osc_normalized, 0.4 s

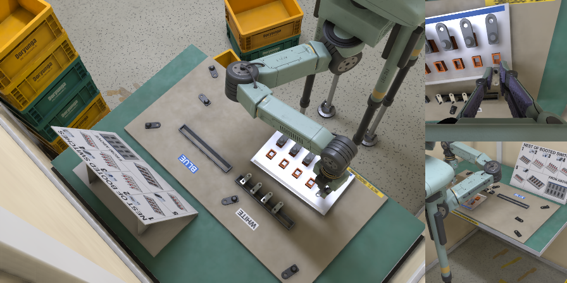R 591 232 97, 0 0 -100, 12 99 0, 14. Base. Camera 1084 375 1376, -27 -35 -90, -68 73 -8

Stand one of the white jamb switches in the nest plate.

[-0.042, 0.014, -0.133, 0.001, 0.000, 0.183, 0.88, 0.000, 0.000, 0.000]
